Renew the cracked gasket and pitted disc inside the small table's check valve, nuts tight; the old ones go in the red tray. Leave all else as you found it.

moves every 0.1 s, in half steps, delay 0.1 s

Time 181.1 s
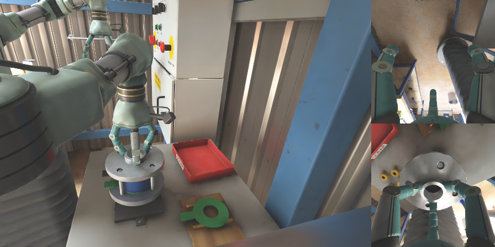C526 R473573354500600500431500428046t500470645i527516645m473516646e457522286 L408533487500600500571500429142t500582647i571459647m429459647e344484516

R495436503
R486440513
R475446528
R456464554
R441480576
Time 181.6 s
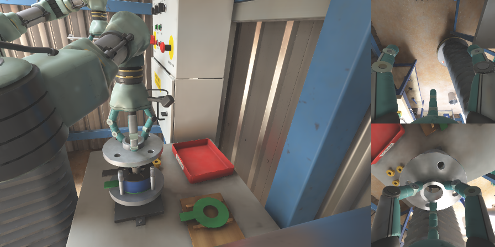C526 R471563357500600500431500428046t500470645i527516645m473516646e458519289 L408533487500600500571500429142t500582647i571459647m429459647e344484516

R428494591
R425500596
R423504598
R425508596
R427526589
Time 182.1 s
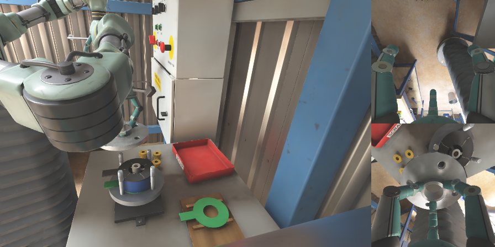C526 R458565375500600499431499428045t500471645i528514645m473515646e468522306 L408533487500600500571500430142t500582647i571459647m429459647e344484516

R436546581
R441568570
R448580562
R451586558
R455586555
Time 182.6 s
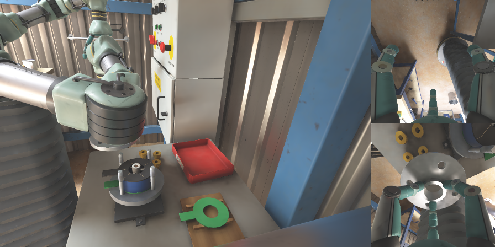C526 R446578391500600499431499428045t500471645i528514645m473515646e472533327 L408533487500600500571500429142t500582647i571459647m429459647e344484516

R463580545e490556547
R472570531e488548529
R483556516e490536510
R491546506e490530500
R496540501e492524493
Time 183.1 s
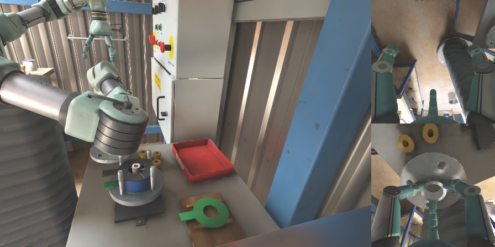C526 R440596398500600499431499428045t500471645i528514645m473515646e470545336 L408533488500600500571500429142t500582647i571459647m429459647e344484516

R498538498e494516493
R498536498e497508495
R498532498e497506497
R498524498e497506497
R498516498e497508497
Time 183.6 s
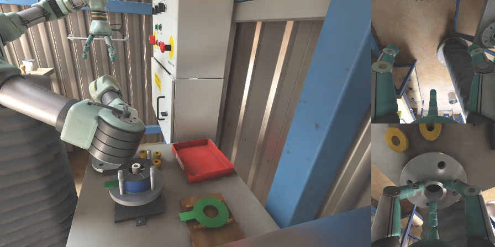C526 R440606399500600500431499428045t500471645i528514646m473515646e468549335 L408533487500600500571500429142t500582647i571459647m429459647e344484516

R498506498e500504498
hold
hold
hold
R498506498t500528487i464481478m536480478
Rt500510496i486492495m514492495
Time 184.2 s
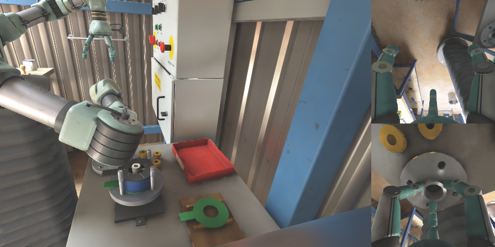C526 R440607399500600500431499428045t500471645i528514645m473515645e468550334 L408533487500600500571500429142t500582647i571459647m429459647e344484516

Rt500499500i500500501m500500501
Rt500498500i501501500m498501500
Rt500497500i502501500m498501500
Rt500497500i503502500m497502500
Rt500486501i510507500m489507500
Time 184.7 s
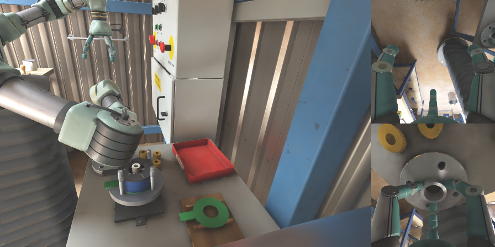C526 R440608399500600500431499428052t500467645i531516646m470517646e467551334 L408533487500600500571500429142t500582647i571459647m429459647e344484516

Rt500479501i520514500m479513500
Rt500473501i530520498m469518498
Ri529519497m470517497
Ri519512497m479512497
Rt500496500i501500501m499501501
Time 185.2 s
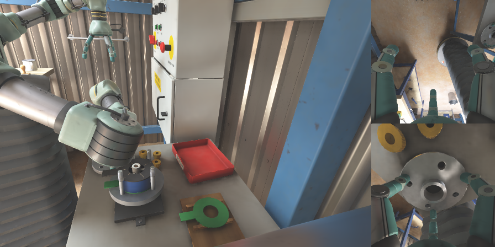C526 R440608399500600500431500428120t500438647i562536645m438536645e467551334 L408533487500600500571500429142t500582647i571459647m429459647e344484516

Rt500497500i492495502m508495502
hold
Rm506496501
Ri498498501
R500496500t500498500i495497501m505497501
R500490500t500509501i484490501m517491501
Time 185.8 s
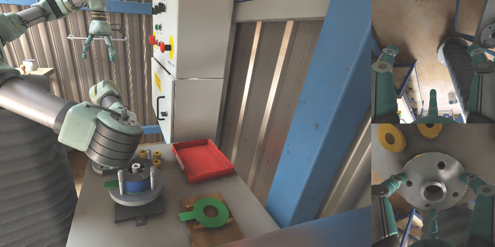C526 R440608399500600500431500428114t500435647i556533646m443533646e467551334 L408533487500600500571500429142t500582647i571459647m429459647e344484516

R500484500t500519501i474485499m526485499
R498472498t500500499i504502500m496502500
R498460498t500493499
R497448497
R499436496i507504499
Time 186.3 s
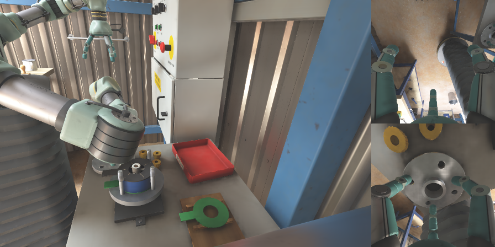C526 R440605399500600500431500428098t500440647i548528648m451528648e468549335 L408533487500600500571500429142t500582647i571459647m429459647e344484516

R506426489500504500500
R516416478500510500500
R530406459500518500500
R541396444500524500500
R551388432500530500500
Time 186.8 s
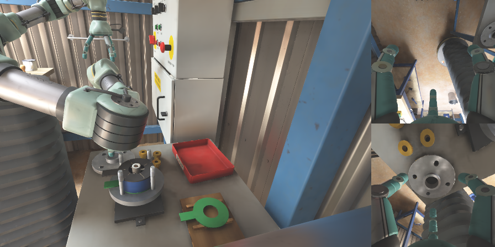C526 R442590396500600500428500431111t500436647i555532647m445532647e471540332 L408533488500600500571500429142t500582647i571459647m429459647e344484516

R555390425500532500500
R565410412500534500500
R573438400500534500500
R581464392500534500500
R584484388500532500500
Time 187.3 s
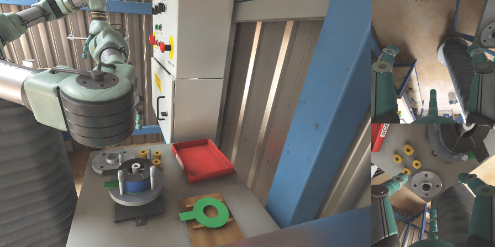C526 R455571380500600500414500449111t500436647i555532647m445532647e470526313 L408533487500600500571500429142t500582647i571459647m429459647e344484516

R583496390500530500500
R574502398500528500500
R560510419500524498500
R543514442500518498500
R523514466
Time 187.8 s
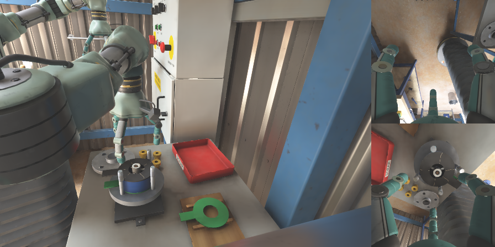C526 R471570359499600501405500467111t500436647i555532647m445532647e459522290 L408533487500600500571500429142t500582647i571459647m429459647e344484516

hold
hold
hold
hold
R496510501
R496522501
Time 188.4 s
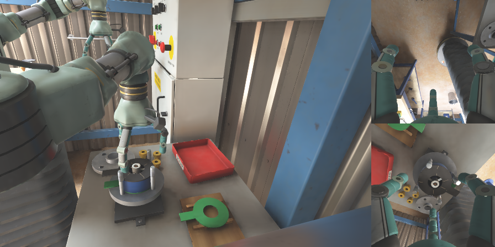C526 R474572355500600500404500472111t500436647i555532647m445532647e457521287 L408533487500600500571500429142t500582647i571459647m429459647e344484516

R496532501
R498536500
R498538500500502500500
R498538500
R496536499
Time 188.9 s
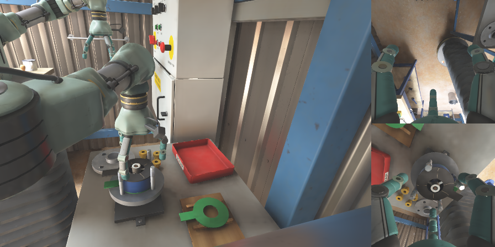C526 R474579355500600500404500472111t500436647i555532647m445532647e456524287 L408533487500600500571500429142t500582647i571459647m429459647e344484516

R496532499
R496522499
hold
hold
hold
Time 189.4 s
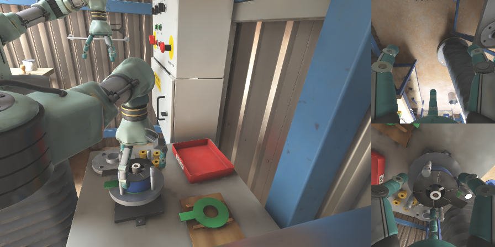C526 R474585355500600500404500472111t500436647i555532647m445532647e456526287 L408533487500600500571500429142t500582647i571459647m429459647e344484516

hold
Rt500510501i495497500m505497500
Rt500512501
Ri495497500m505497500
Rt500507500i497498500m504498500
Rt500505499i498499500
